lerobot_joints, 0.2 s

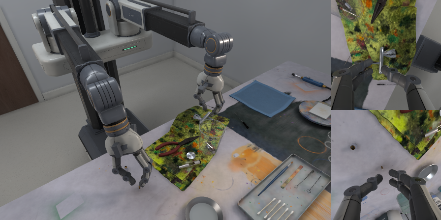R joints 5 89 271 3 -67 -54, 831 -233 50, 37 1 -93, 62 74 26, 13, tips 0 -16 145, 12 14 147, -12 14 147. L joints -2 91 261 5 -94 21, 720 122 54, -5 -8 -100, -95 -31 7, 18, tips 0 -2 139, 12 -37 147, -12 -37 147. Torso joints 596. Camera 1149 -351 543, -65 44 -62, 59 81 -3
{"right_j1.pos": 5.4, "right_j2.pos": 89.3, "right_j3.pos": 270.9, "right_j4.pos": 2.7, "right_j5.pos": -67.4, "right_j6.pos": -53.7, "right_grip.pos": 10, "right_thumb_x.pos": 0.0, "right_thumb_y.pos": -15.5, "right_thumb_z.pos": 145.4, "right_index_x.pos": 11.5, "right_index_y.pos": 14.4, "right_index_z.pos": 146.7, "right_middle_x.pos": -11.5, "right_middle_y.pos": 14.4, "right_middle_z.pos": 146.7, "left_j1.pos": -2.3, "left_j2.pos": 91.0, "left_j3.pos": 261.1, "left_j4.pos": 4.8, "left_j5.pos": -93.7, "left_j6.pos": 21.0, "left_grip.pos": 14, "left_thumb_x.pos": 0.0, "left_thumb_y.pos": -2.1, "left_thumb_z.pos": 139.2, "left_index_x.pos": 11.5, "left_index_y.pos": -37.0, "left_index_z.pos": 147.2, "left_middle_x.pos": -11.5, "left_middle_y.pos": -36.7, "left_middle_z.pos": 147.0, "t1.pos": 596.4}

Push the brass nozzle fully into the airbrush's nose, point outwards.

{"right_j1.pos": 5.4, "right_j2.pos": 89.3, "right_j3.pos": 270.8, "right_j4.pos": 2.7, "right_j5.pos": -67.4, "right_j6.pos": -53.7, "right_grip.pos": 10, "right_thumb_x.pos": 0.0, "right_thumb_y.pos": -15.2, "right_thumb_z.pos": 146.0, "right_index_x.pos": 11.5, "right_index_y.pos": 14.2, "right_index_z.pos": 146.9, "right_middle_x.pos": -11.5, "right_middle_y.pos": 14.2, "right_middle_z.pos": 146.9, "left_j1.pos": -2.3, "left_j2.pos": 91.0, "left_j3.pos": 260.9, "left_j4.pos": 4.8, "left_j5.pos": -93.6, "left_j6.pos": 21.0, "left_grip.pos": 67, "left_thumb_x.pos": 0.0, "left_thumb_y.pos": 54.9, "left_thumb_z.pos": 152.2, "left_index_x.pos": 11.5, "left_index_y.pos": -65.0, "left_index_z.pos": 149.2, "left_middle_x.pos": -11.5, "left_middle_y.pos": -62.7, "left_middle_z.pos": 149.0, "t1.pos": 596.4}
